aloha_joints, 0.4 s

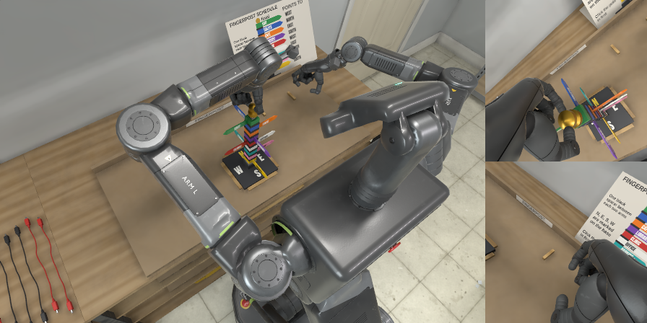R joints 58 74 -61 97 99 -51 1, 472 -341 178, -10 29 -95, 94 34 0, 25, tips 16 19 106, 16 75 108, 6 43 74, -10 40 66, -21 39 60. L joints 111 12 -90 99 90 -90 85, 396 -43 327, -30 2 -95, -95 2 30, 12, tips 17 -28 107, 17 -65 108, 6 -45 62, -10 -43 56, -22 -42 51. Torso joints 340. Base. Camera -76 328 1004, 43 -31 -85, -57 -82 1
[1.933, 0.215, -1.566, 1.727, 1.578, -1.578, 1.490, 0.13, 0.017, -0.028, 0.107, 0.017, -0.065, 0.108, 0.006, -0.045, 0.062, -0.010, -0.043, 0.056, -0.022, -0.042, 0.051, 1.012, 1.295, -1.060, 1.698, 1.723, -0.895, 0.012, 0.26, 0.016, 0.019, 0.106, 0.016, 0.075, 0.108, 0.006, 0.043, 0.074, -0.010, 0.040, 0.066, -0.021, 0.039, 0.060, 0.340, 0.000, 0.000, 0.000]

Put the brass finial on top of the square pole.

[1.929, 0.217, -1.564, 1.718, 1.581, -1.574, 1.482, 0.00, 0.018, -0.038, 0.102, 0.020, -0.052, 0.103, 0.006, -0.045, 0.062, -0.010, -0.043, 0.055, -0.021, -0.041, 0.051, 1.012, 1.295, -1.061, 1.698, 1.721, -0.895, 0.013, 0.27, 0.016, 0.018, 0.106, 0.016, 0.075, 0.108, 0.006, 0.043, 0.073, -0.010, 0.040, 0.066, -0.021, 0.039, 0.059, 0.340, 0.000, 0.000, 0.000]
